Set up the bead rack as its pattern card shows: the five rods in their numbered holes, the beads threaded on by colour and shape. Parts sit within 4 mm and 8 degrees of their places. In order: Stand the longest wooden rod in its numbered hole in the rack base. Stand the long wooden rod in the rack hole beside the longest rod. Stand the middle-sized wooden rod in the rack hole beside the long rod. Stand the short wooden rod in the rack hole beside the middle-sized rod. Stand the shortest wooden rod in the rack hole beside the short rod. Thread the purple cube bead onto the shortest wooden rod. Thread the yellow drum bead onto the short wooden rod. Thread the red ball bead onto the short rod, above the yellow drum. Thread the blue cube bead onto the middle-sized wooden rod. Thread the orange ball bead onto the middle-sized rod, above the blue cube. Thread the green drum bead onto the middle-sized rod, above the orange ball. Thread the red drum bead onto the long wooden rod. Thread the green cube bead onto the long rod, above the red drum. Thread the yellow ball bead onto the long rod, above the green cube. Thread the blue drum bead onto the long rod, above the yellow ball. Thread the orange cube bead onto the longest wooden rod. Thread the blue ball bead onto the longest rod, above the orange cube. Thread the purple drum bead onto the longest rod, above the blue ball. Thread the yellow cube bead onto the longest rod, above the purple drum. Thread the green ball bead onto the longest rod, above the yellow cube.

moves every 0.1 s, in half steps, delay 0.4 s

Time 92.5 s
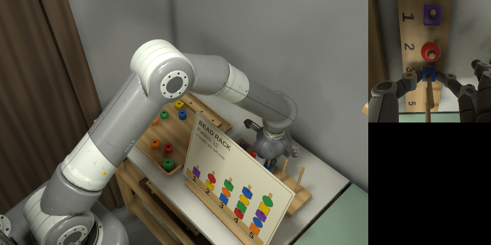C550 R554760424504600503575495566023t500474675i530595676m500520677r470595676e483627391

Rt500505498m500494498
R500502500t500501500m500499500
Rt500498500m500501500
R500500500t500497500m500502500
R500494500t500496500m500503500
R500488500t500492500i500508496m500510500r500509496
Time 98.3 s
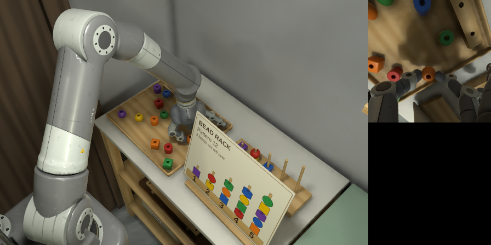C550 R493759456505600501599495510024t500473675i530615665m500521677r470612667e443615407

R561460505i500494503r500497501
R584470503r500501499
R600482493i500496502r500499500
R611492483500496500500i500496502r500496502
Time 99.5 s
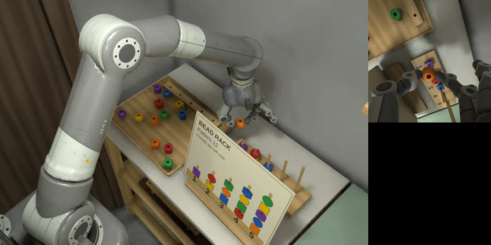C550 R538735445505600502595495531024t500474675i530596676m500521678r470597675e464617397

R528498448501480498500
R518498463500488500500
R511500478498494499500
R506500490498496499500
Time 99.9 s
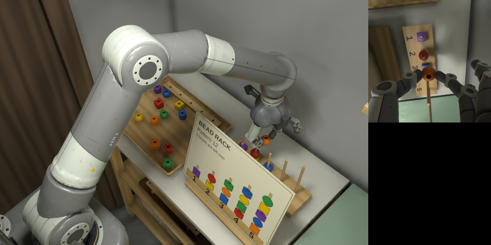C550 R553734428504600503581495558024t500474675i530594676m500521678r470595676e473617387

R502500494
hold
hold
hold
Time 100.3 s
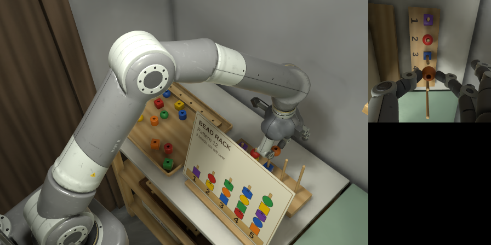C550 R557734421504600504576494565024t500474675i530594676m500521678r470595676e475616384

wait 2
R491504511
R483508520
R485510518
R491510511
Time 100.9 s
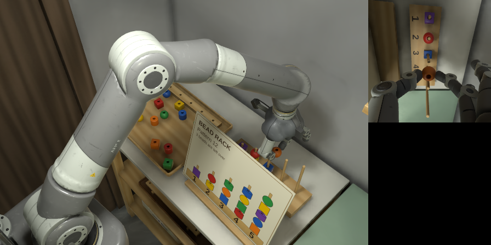C550 R557734420504600504575494565024t500474675i530594676m500521678r470595676e475616384

R495510503
R497512500
R500512500
R501516498
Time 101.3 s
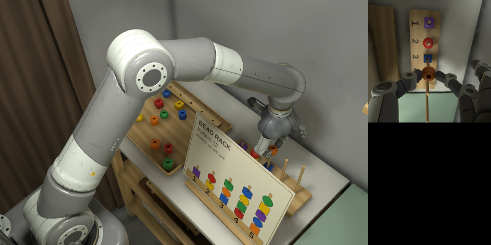C550 R554736423504600503576494565024t500474675i530594676m500521678r470595676e474616386

R501522498
R500534500
R503550500
R503560500
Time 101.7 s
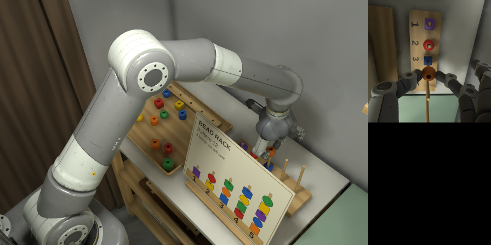C550 R554739424504600503576494565024t500474675i530594676m500521678r470595676e475617387

R500550500
R500532500
R501516498
R501508498
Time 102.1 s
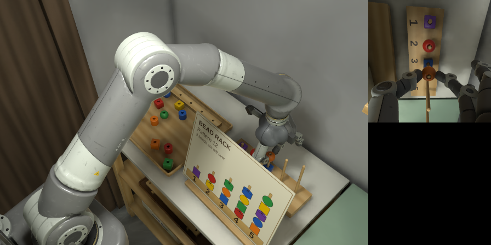C550 R554748423504600503575495565024t500474675i530594676m500521678r470595676e479622389

hold
hold
hold
R500502500t500506498m500491497
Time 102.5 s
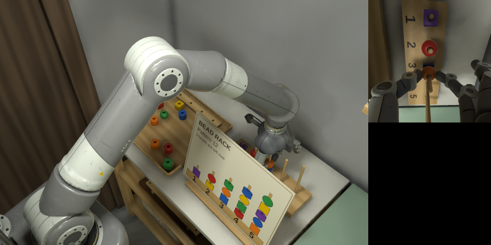C550 R555754423504600503575495565024t500474675i530594676m500521678r470595676e481624390

Rt500502499m500497499
Rt500499500m500501500
Rt500498500m500502500
R500498500t500496500m500503500
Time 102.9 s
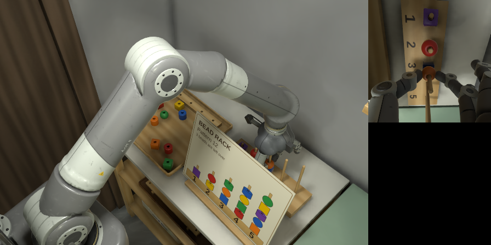C550 R555754423504600504575494565024t500474675i530594676m500521678r470595676e481624390

R500488500t500495500m500503500e493496502
R500468500t500492500i500514493m500509500r500515492e486488498
R500454500t500495500i500517491r500519489e482480493
R499454502i500521488r500519489e485482493
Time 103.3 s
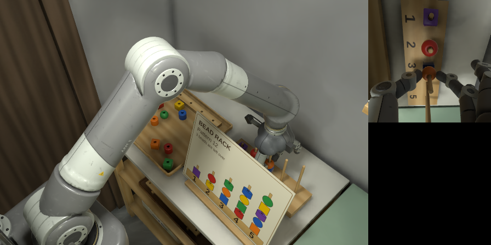C550 R555755423504600504576494565028t500472675i530594676m500524678r470595676e481624390

R499464502t500499500i500517488m500503500r500515489e488486495
R495478506499502502500i500512490r500511491
R487488512500504500500i500505495r500508493
R470498530500510500500i500505496
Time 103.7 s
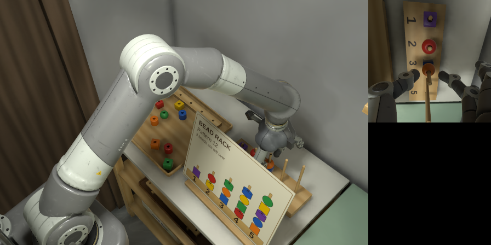C550 R554747423505600504576494565043t500465675i530608669m500532678r470609669e477620389

R450506547500518500500i500509492
R432518566499524502500i500508493
R420526576499528502500i500504496
R415532580500530500500i500500499
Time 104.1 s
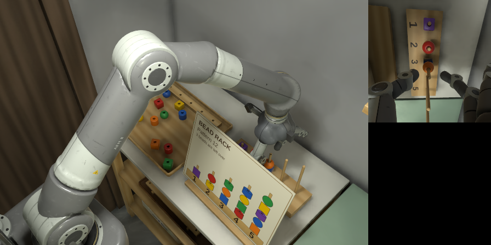C550 R552743426505600504577494563045t500465675i530618663m500533678r470623658e474618390

R415532580500530500500
R416530581500530500500
R415530583500530500500i500501500
R413530581500530500500
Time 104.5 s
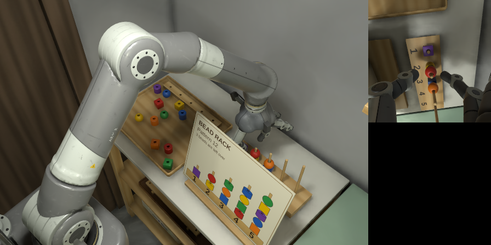C550 R537747440504600502588495547045t500465675i530625657m500533678r470624657e465619399

R416530578500530500500
R426528569500526500500
R440522559501520498500
R457516542503516500500
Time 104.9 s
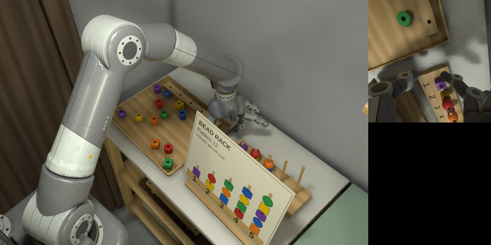C550 R518754459505600501597495525045t500465675i530626656m500533678r470624657e454623411

R470510530502510501500
R483504517500506500500
R491504508
R495502503
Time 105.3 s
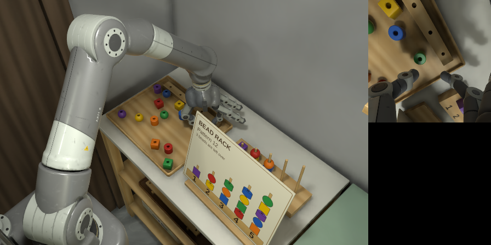C550 R503760473505600500600495506045t500465675i530625657m500533678r470624657e446628419

R499500502502500501500
R501500498
hold
hold
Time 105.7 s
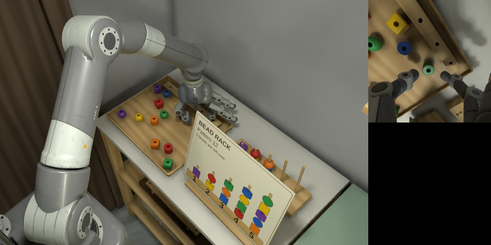C550 R499761476505600500600495502045t500465675i530625657m500533678r470624657e444629420

hold
R500514500t500504500m500495500
R501530498
R501530498t500504500m500495500
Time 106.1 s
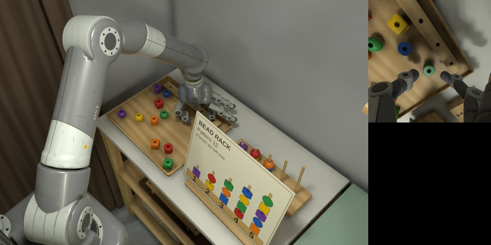C550 R499761476505600500600495502045t500465675i530625657m500533678r470624657e444629420

R500520500t500504500m500495500
R500512500t500504500m500495500
R500508500t500504500m500495500
Rt500504500m500495500
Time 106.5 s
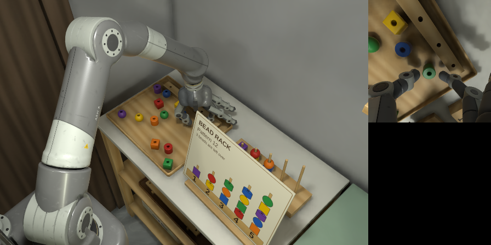C550 R499766476505600500600495502037t500468675i530625657m500529678r470624657e445631422

Rt500504500m500495500
R500496500t500504500m500499500
R500492500t500502499m500495498r500499501
R500480500t500505498i500496503m500490496r500494505
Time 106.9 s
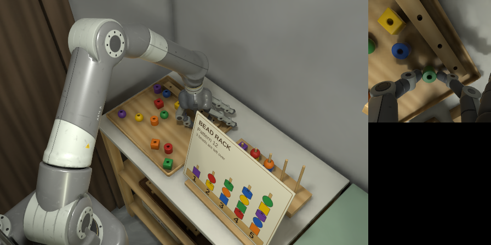C550 R499768476505600500600495502027t500473675i530625657m500523678r470624657e446632423

R504470495t500508497i500492507m500484494r500493506
R521468478500492500500i500493506m500486495r500492506
R542470459500484500500i500492506r500492506
R560468444500480500500i500492506r500492506
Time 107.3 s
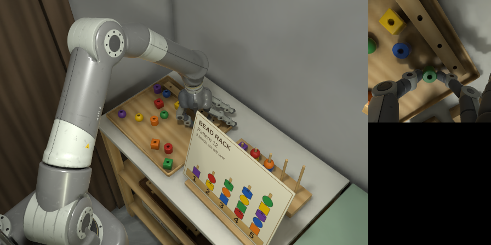C550 R499766476505600501600495502025t500474675i530623658m500522678r470623659e445631422

R568462434499478502500i500492506r500492505
R572458430499476502500i500492505r500492505
R575456427500474500500i500494504r500492505
R576456425500474500500i500497502r500492505
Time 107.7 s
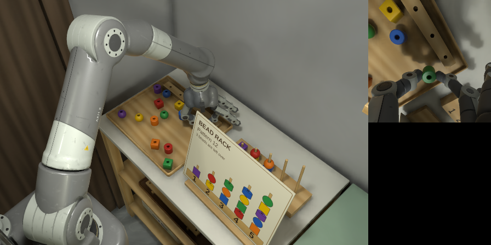C550 R508759468505600501599495512024t500474675i530613666m500521677r470613666e450625415

R577456427498474499500i500496502m500487496r500492504e532482456
R577456427497474500500i500498501e530486458
R579456425499474502500r500496502e534486453
R579456425500474500500i500497501r500497501
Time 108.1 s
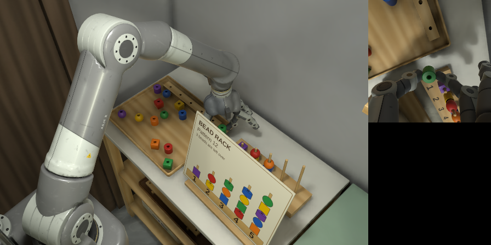C550 R524749452505600502595495531024t500474675i530606671m500521677r470603673e459619404

R577458427500474500500
R575462427500476500500
R571468431500476500500i500496502
R547482453500484500500i500495502
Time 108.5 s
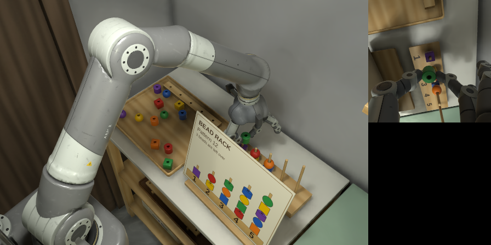C550 R541739436504600503586495550023t500474675i530603673m500521677r470597676e466616393

R522496477498492499500
R509504492
R505506497
R503504497500500500500
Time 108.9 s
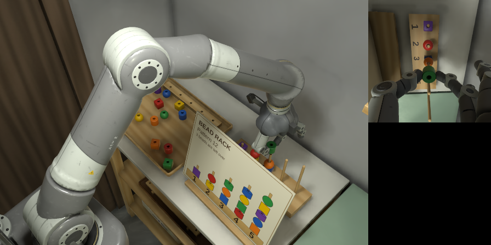C550 R555733422503600504577495564023t500474675i530598675m500521677r470595676e473616385

R500502500
R500502500
R500502500
hold
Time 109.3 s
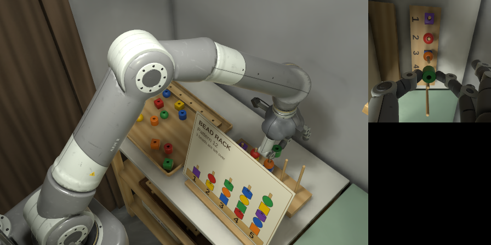C550 R557733420504600503576495565023t500474675i530595676m500521677r470595676e474616385

hold
hold
hold
R492504509
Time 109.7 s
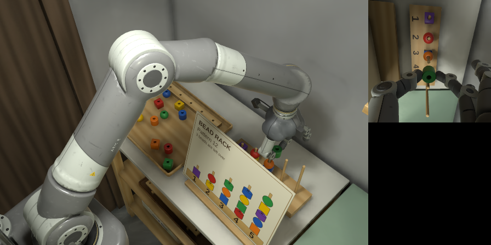C550 R557734420504600503576495565023t500474675i530595676m500521677r470595676e475616385

R485508518
R486512517
R492512509
R497512503
R499510502
R500512500
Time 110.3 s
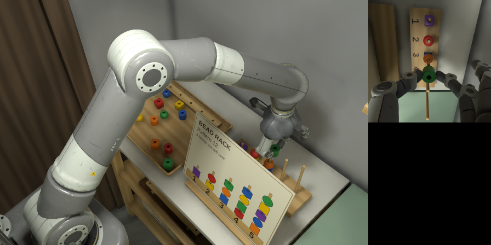C550 R555735423504600503576495565023t500474675i530595676m500521677r470595676e474617387

R500516500
R500524500
R500534500
R498536499
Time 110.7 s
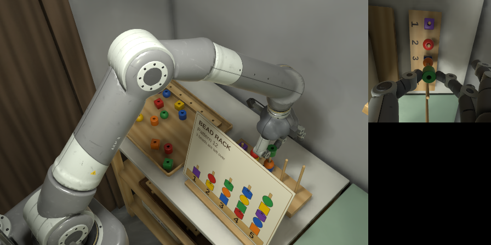C550 R554738424504600503576495565023t500474675i530595676m500521677r470595676e474617387

R498530499
R498518499
R500508500
hold
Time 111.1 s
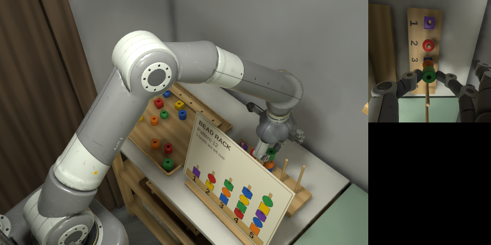C550 R554744424504600503576495565023t500474675i530595676m500521677r470595676e477620389

hold
hold
R500500500t500504499m500493498
R500502500t500499500m500499500
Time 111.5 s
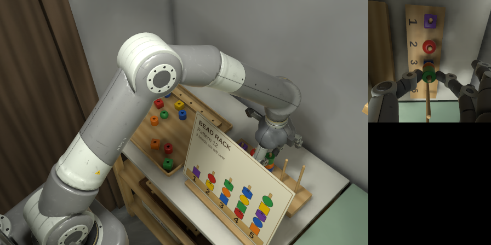C550 R554747424504600503576495565023t500474675i530595676m500521677r470595676e478621389

Rt500498500m500501500
Rt500497500m500503500
R500494500t500497500m500504500
R500490500t500492500i500508496m500510500r500508496
R500486500t500494500i500519490r500519490
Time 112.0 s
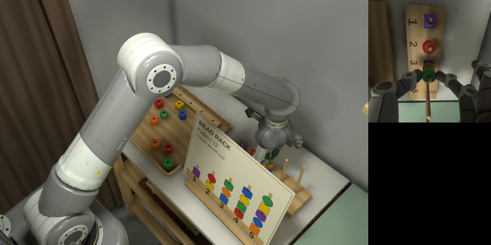C550 R554748424504600503576495565026t500473675i530595676m500522678r470595676e478621389

R500484500t500495500i500520488r500520488
R499484504i500516489m500503500r500518488
R494484513i500510492r500512491
R483484533i500511491r500508493
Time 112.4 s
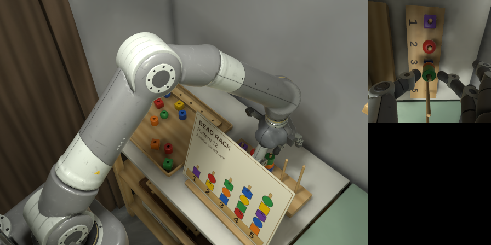C550 R554746424504600503576495565040t500467676i530604672m500530678r470603672e477620389

R471484554r500504496
R455484575i500504496
R439484588
R427486590i500501498r500501499
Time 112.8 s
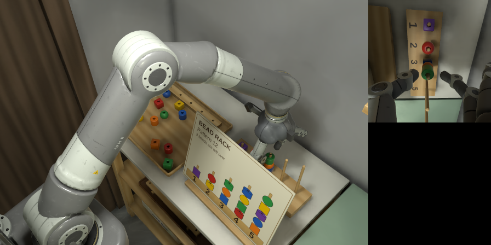C550 R552742427504600504576495565045t500465676i530620661m500533678r470622659e475619390

R419488584i500504496
R411490572
R403490560i500505496
R395490545i500505496
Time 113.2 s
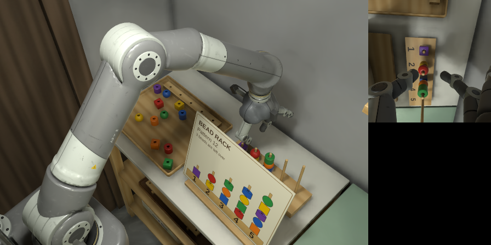C550 R540739445504600503576495565045t500465676i530621661m500533678r470624657e467618396

R387494528
R384500510i500501499
R385508494
R388518481
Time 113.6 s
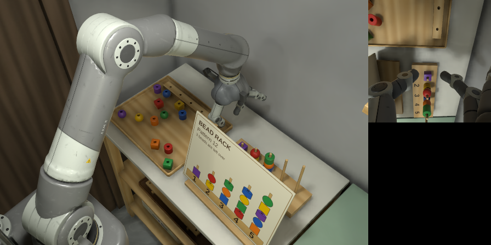C550 R518737459504600503576495565045t500465676i530624658m500533678r470624657e456614399

R395528472
R405546467
R419562466
R444570474
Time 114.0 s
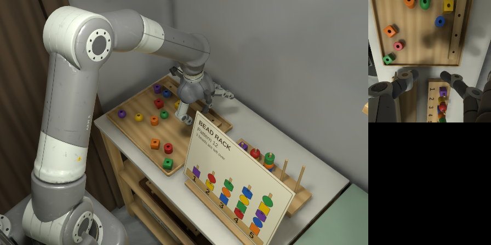C550 R493738458505600504576494565045t500465676i530624658m500533678r470624657e444607395

R466568484e499520533
R485554493e503520531
R493538496
R497522497
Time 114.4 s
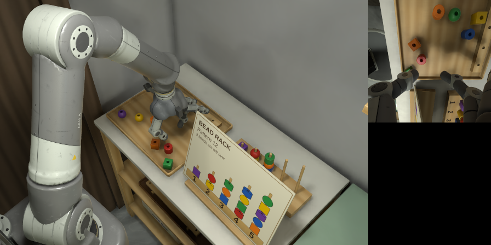C550 R476751452504600503576494565045t500464676i530624658m500533678r470624657e439606395

R500512500
R500506500
hold
hold
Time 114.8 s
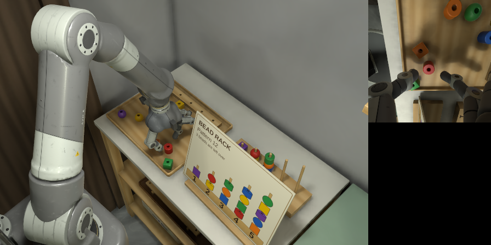C550 R473760450504600503576495565045t500464676i530624658m500533678r470624657e439610401

hold
R500514500t500504500m500495500
R502530501500498500500
R502530501t500504500m500495500
R501522498t500504500m500495500
